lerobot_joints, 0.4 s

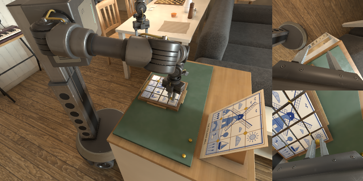R joints 86 18 -115 87 -63 -2 109, 533 -165 74, 0 0 -100, 76 -65 0, 15. L joints 107 53 -118 135 -72 -3 94, 379 331 206, 0 0 -100, 97 26 0, 62. Torso joints 760. Base. Camera 380 -764 724, -5 72 -70, 100 1 -7
{"right_j1.pos": 85.9, "right_j2.pos": 18.1, "right_j3.pos": -115.4, "right_j4.pos": 86.8, "right_j5.pos": -63.0, "right_j6.pos": -2.5, "right_j7.pos": 109.4, "right_grip.pos": 14, "left_j1.pos": 106.7, "left_j2.pos": 52.5, "left_j3.pos": -118.2, "left_j4.pos": 135.0, "left_j5.pos": -72.4, "left_j6.pos": -3.2, "left_j7.pos": 94.4, "left_grip.pos": 56, "t1.pos": 759.7, "forward.pos": 0.0, "left.pos": 0.0, "turn_left.pos": 0.0}

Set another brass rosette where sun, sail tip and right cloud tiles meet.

{"right_j1.pos": 85.4, "right_j2.pos": 14.5, "right_j3.pos": -114.0, "right_j4.pos": 85.6, "right_j5.pos": -64.3, "right_j6.pos": -2.5, "right_j7.pos": 111.9, "right_grip.pos": 8, "left_j1.pos": 106.7, "left_j2.pos": 52.6, "left_j3.pos": -118.2, "left_j4.pos": 134.9, "left_j5.pos": -72.4, "left_j6.pos": -3.2, "left_j7.pos": 94.4, "left_grip.pos": 56, "t1.pos": 759.8, "forward.pos": 0.0, "left.pos": 0.0, "turn_left.pos": 0.0}
